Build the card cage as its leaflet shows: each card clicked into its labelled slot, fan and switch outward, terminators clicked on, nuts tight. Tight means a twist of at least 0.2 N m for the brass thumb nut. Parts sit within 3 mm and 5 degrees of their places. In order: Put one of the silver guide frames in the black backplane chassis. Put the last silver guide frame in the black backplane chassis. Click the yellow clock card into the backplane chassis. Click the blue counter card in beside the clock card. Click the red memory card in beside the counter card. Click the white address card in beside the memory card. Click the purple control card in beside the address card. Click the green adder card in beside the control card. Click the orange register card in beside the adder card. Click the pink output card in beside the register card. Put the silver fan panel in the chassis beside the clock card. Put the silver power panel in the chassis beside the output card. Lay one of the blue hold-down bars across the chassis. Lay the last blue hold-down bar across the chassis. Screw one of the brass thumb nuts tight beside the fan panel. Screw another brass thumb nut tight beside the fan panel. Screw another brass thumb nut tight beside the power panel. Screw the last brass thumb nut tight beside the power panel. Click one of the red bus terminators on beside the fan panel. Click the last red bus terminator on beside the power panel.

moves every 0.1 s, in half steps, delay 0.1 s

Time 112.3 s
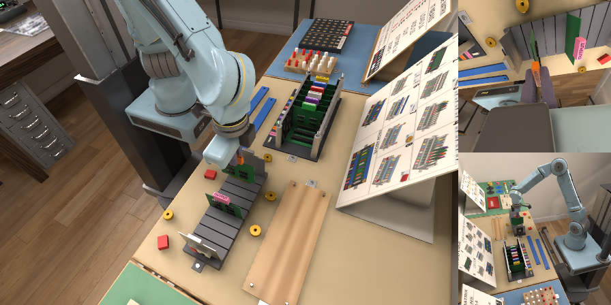C550 R493604337500600500453501412008e446509388

R512428509
R530452528e502488525
R547476544
R564492560
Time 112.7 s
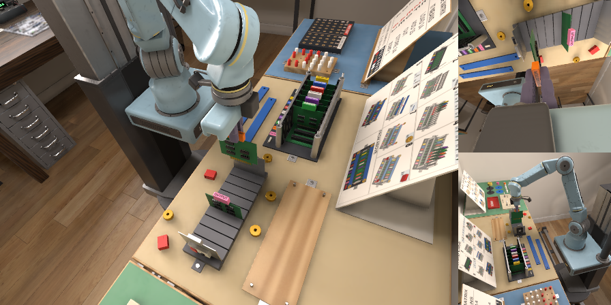C550 R497591341500600499453499412008e446506395

R576498571
R579500574502500499500
R579500574
R578500572
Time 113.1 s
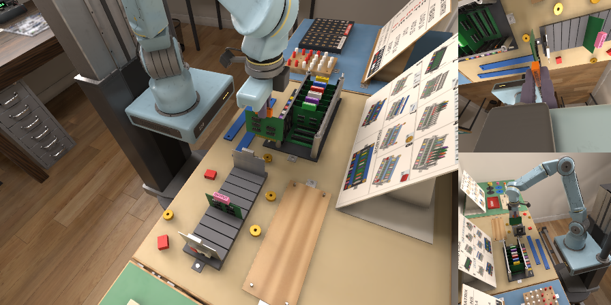C550 R512591354500600500453500412008e452505398

R579500574
R577500574
R576502571e542512497
R561508555e537512492
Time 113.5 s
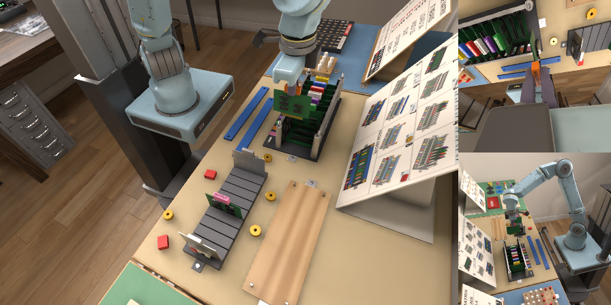C550 R531591373500600500453500412008e463507399

R544514541e530512493
R525518524
R508520508
R500512500
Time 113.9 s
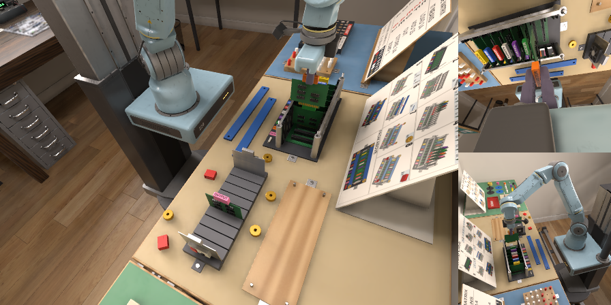C550 R540594380500600500453500412008e468509397

hold
hold
hold
hold
R500514500
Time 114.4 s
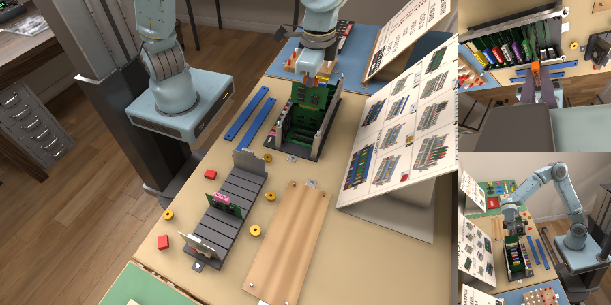C550 R539595380500600500453500412008e468509397

R502532499
R502554499
R500568500
R500576500
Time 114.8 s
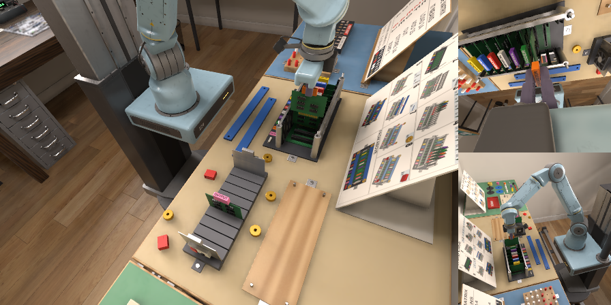C550 R540606380500600500453500412008e472513394

R500570500
R500550502
R500530502
R498512500
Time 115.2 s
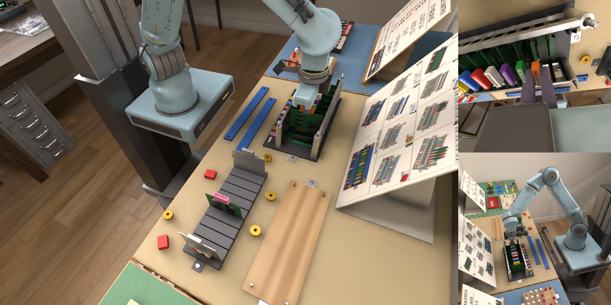C550 R540617380500600500453500412008e476516390

hold
R500502500
hold
R500504500
R500510500
R500518500
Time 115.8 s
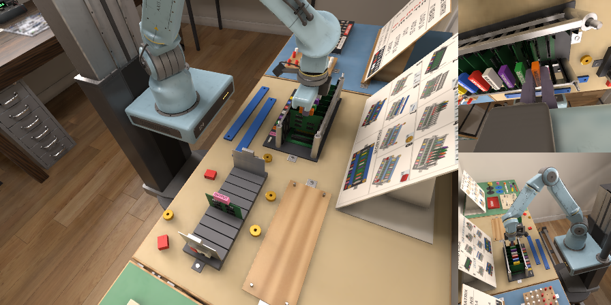C550 R540618380500600500453500412008e477516390

R500522500
R500522500
R500524500
hold
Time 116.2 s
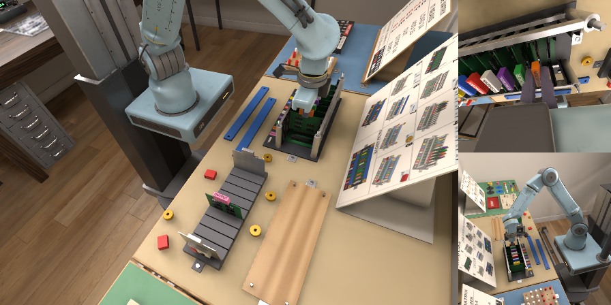C550 R540619380500600499453500412008e478517390

hold
R500518500
R500512500
R500504500
R500500500
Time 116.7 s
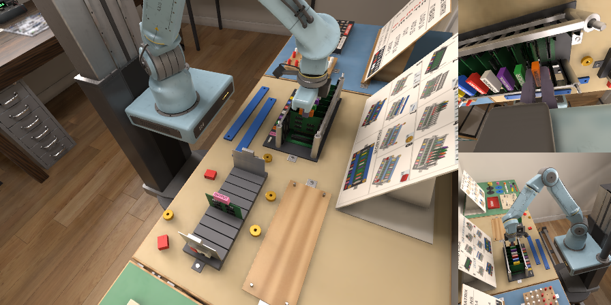C550 R540619380500600500453500412008e477517390

R500498500
hold
hold
R500498500500500500510
R500498500500500500505
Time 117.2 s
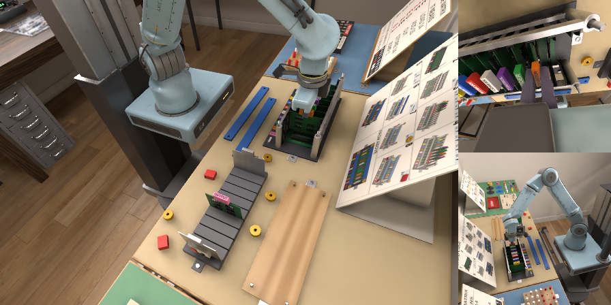C550 R540619380501600500453500412009e477517390

hold
hold
hold
hold
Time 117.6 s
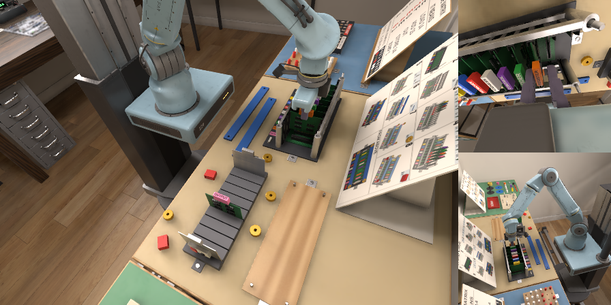C550 R540619380501600500453500412018e477517390

hold
hold
R500494500
R501482502
R498470500
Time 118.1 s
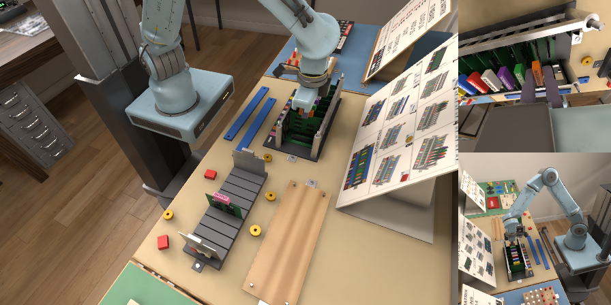C550 R540618380501600500453500412014e477517390

R494460492e474486504
R479462477
R457478455502500500500
R441494437
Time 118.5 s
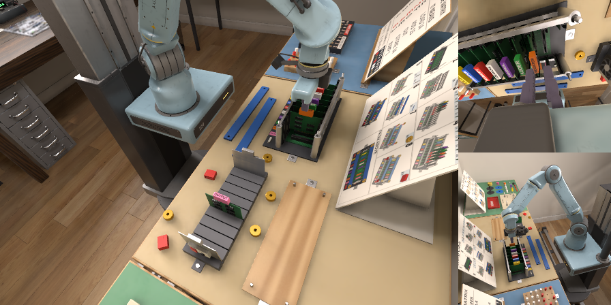C550 R536610376501600500453500412014e469513391

R431500424
R425500419502500499500
R425500419
R425500419
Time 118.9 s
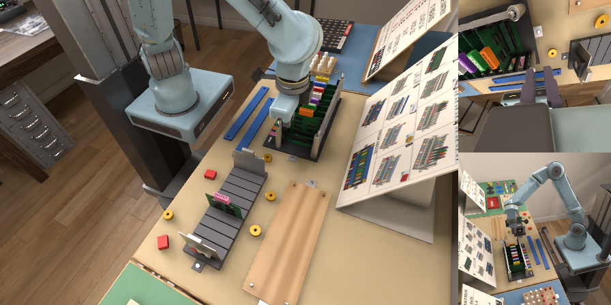C550 R521610360501600502453502412014e459512387

R425500419e453504474
R423500416
R425500417502500499500
R427502419
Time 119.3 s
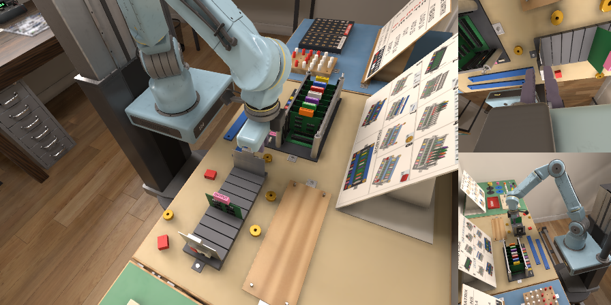C550 R504609342502600502453503412014e449513381

R425502419
R431504426
R441508437
R457514455
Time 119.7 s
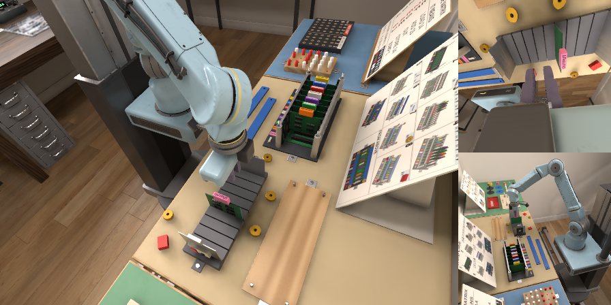C550 R490610327502600504453504412014e443516376

R479524477e485518476
R494522492500500500500
R499512498
hold
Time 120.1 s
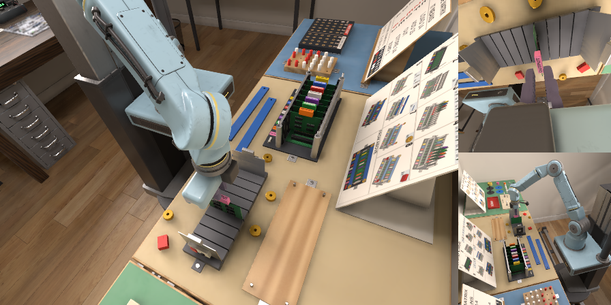C550 R484614321502600504453504412014e439519372

hold
hold
hold
R500508500
R500516500
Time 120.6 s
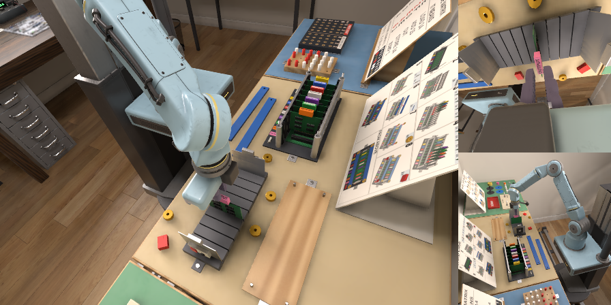C550 R484614321502600504453504412014e439520371

R500522500
R500524502
R500522500
R500518498
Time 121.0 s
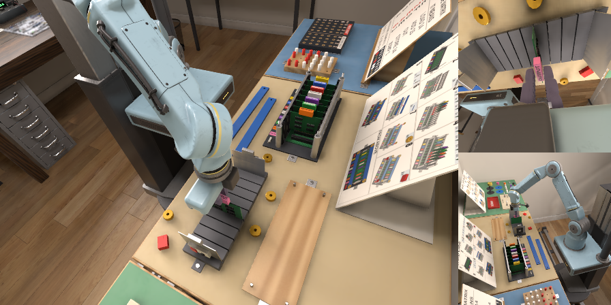C550 R484619321502600504453504412014e440521370

hold
hold
hold
R500500500500500500486
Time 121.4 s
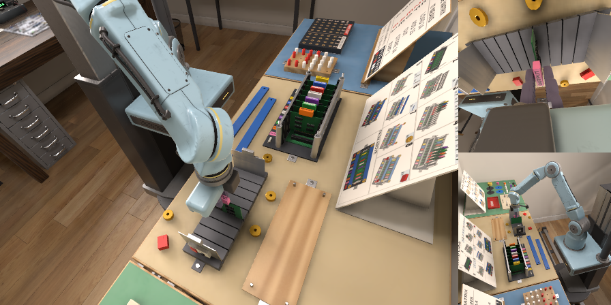C550 R484621320502600504453504412014e440522368

hold
hold
hold
hold
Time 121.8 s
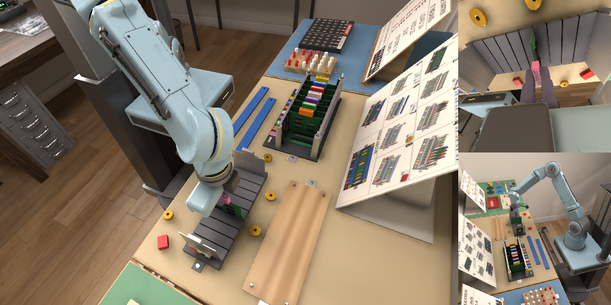C550 R484621320502600503453504412009e440522368

hold
R500494500
R500480500
R498460500500500502500
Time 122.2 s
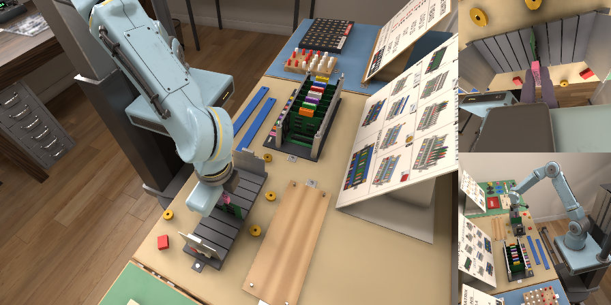C550 R484619320502600504453504412008e440521369

R499442498497500503500
R500430498495500503500
R500420498496500501500
R502416500496500501500
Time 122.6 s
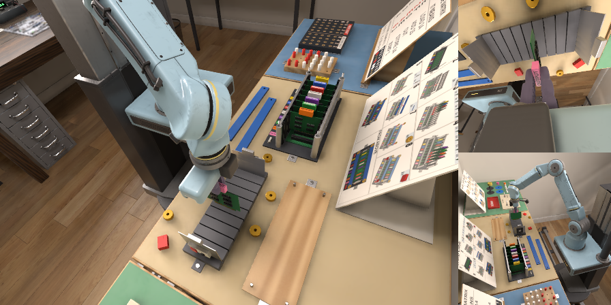C550 R484607320500600501453501412008e440517375

R505422505
R520440519
R538466540
R554486558e517486524
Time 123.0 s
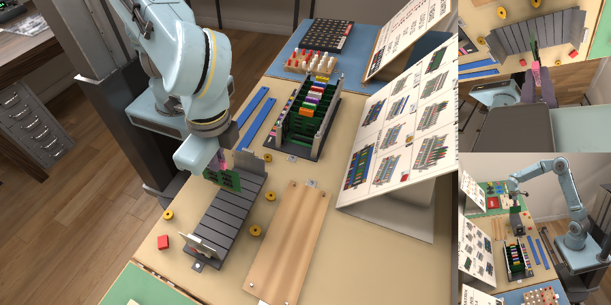C550 R487592323500600499453500412008e441511383

R567494571
R573500575
R578502580
R574500577
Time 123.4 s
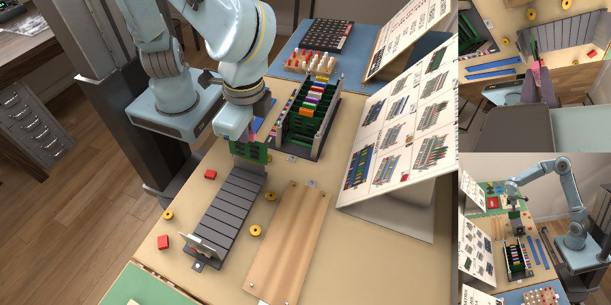C550 R502591339500600499453499412008e446508389

R574500579
R576500579
R574500577502500499500e531502509
R574500579e534506506
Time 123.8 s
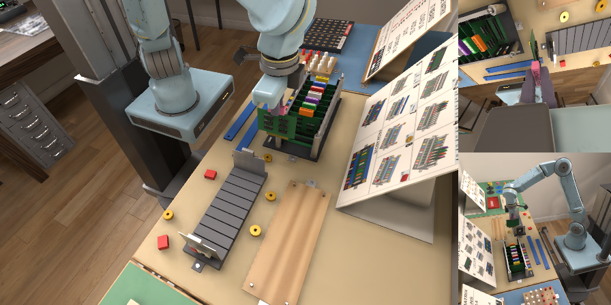C550 R518591356500600500453500412008e454507394

R571500574e537506507
R568502569e540506505
R553510554e534508502
R532516532500500500500e523508497
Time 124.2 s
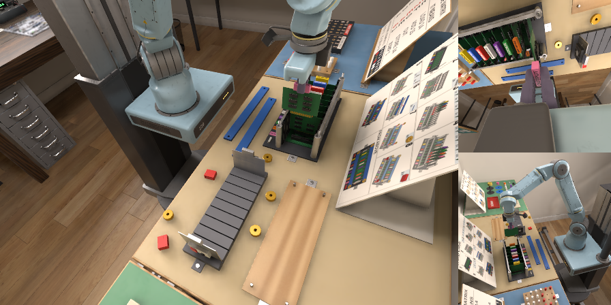C550 R535592372500600500453500412008e464509395

R514520518
R503516505
R500508500
hold
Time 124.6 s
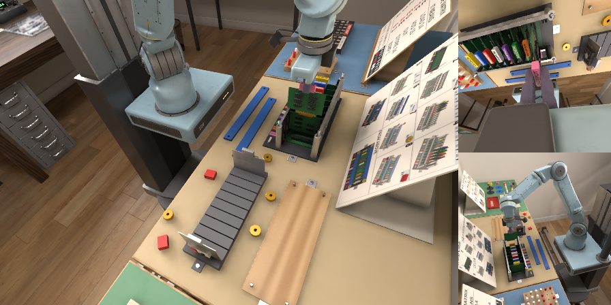C550 R536595375500600500453500412008e466510395

hold
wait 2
R500512498
R500530498
R500552500500500498500
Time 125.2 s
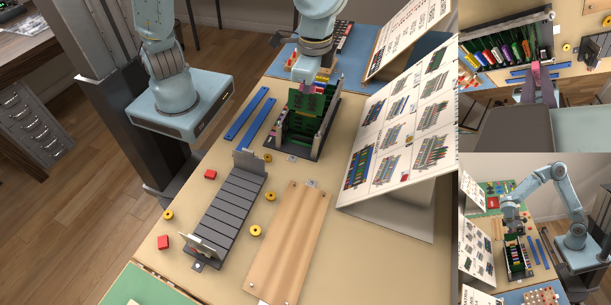C550 R537597374500600500453500412008e467511393

R500570500
R500574500
R500570500
R500550500
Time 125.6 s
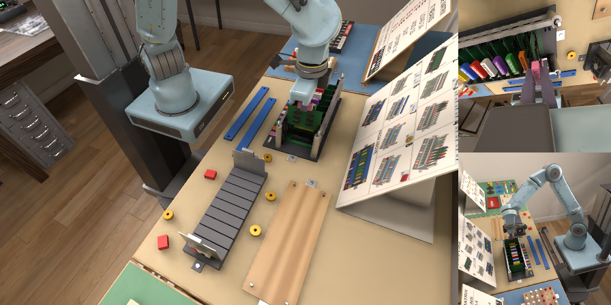C550 R537612374501600501453501412008e472515388

R500530500
R500512502
hold
hold
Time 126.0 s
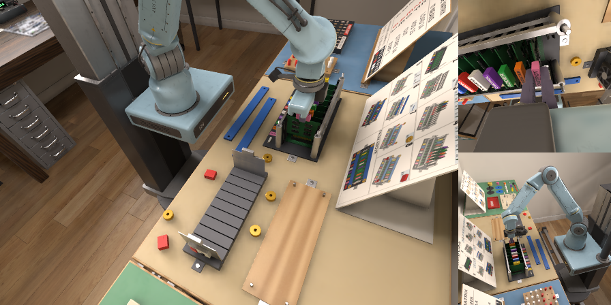C550 R537618374501600500453500412008e473517387

R500508500
R500516500
R500522500e506512485
R500522500
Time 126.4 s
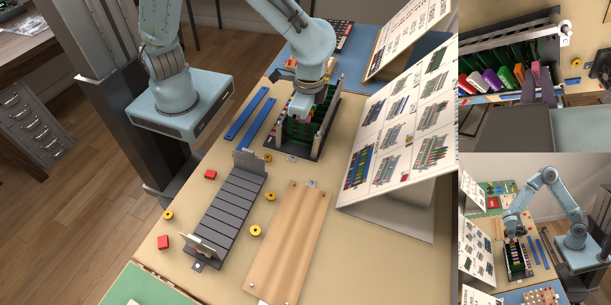C550 R537619374501600500453500412008e474517387

R500524500
hold
hold
R500516500
R500510500
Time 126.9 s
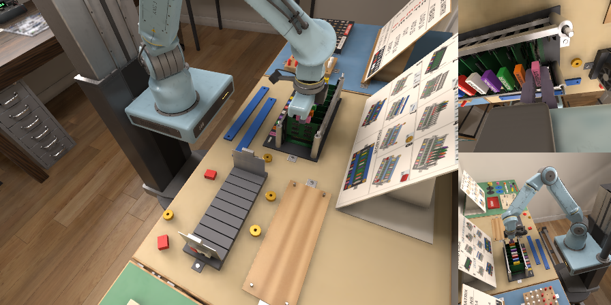C550 R537619374501600499453500412008e474518386

R500504500
R500498500
R500496500
hold
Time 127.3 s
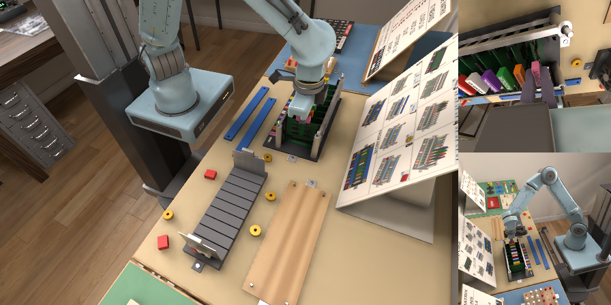C550 R537619374501600500453500412008e474517386

hold
R500496500500500500510
R500496500500500500505
hold
hold
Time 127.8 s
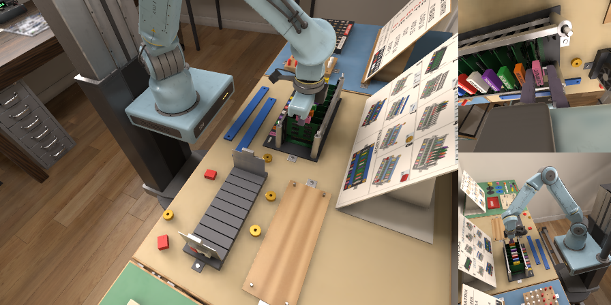C550 R537618374501600500453500412019e473517386

hold
hold
hold
hold
R500494502
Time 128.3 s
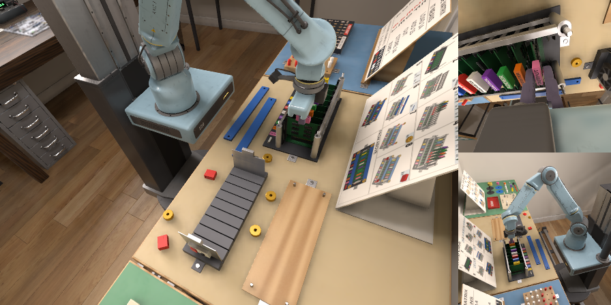C550 R537618374501600500453500412014e473517386

R501484502
R498472500
R493460494
R475464484500500502500
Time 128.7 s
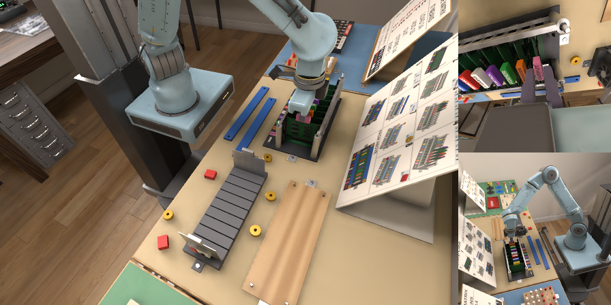C550 R536614374501600500453500412014e471515388

R452480468
R430494455498500501500
R417498443
R411500440498500501500
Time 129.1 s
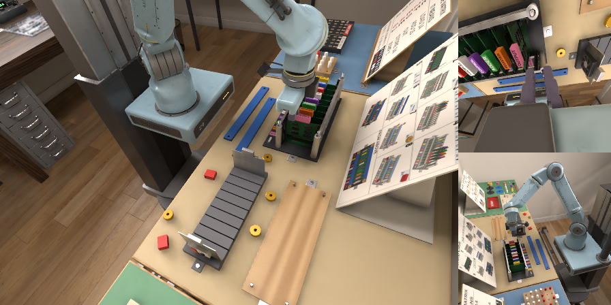C550 R527610368500600499453499412014e464512390

R407500439497500503500e447490500
R414500445495500503500e451492499
R429502453
R451510466498500501500
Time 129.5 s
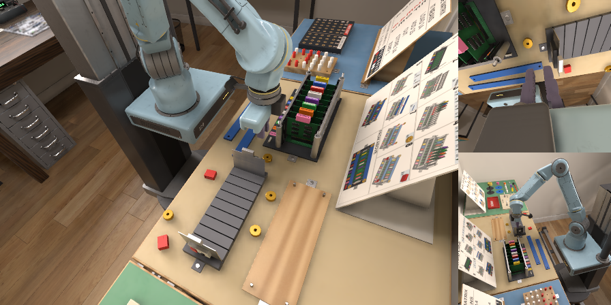C550 R505610354498600496453496412014e450509390

R474518481
R489518493
hold
R500502500
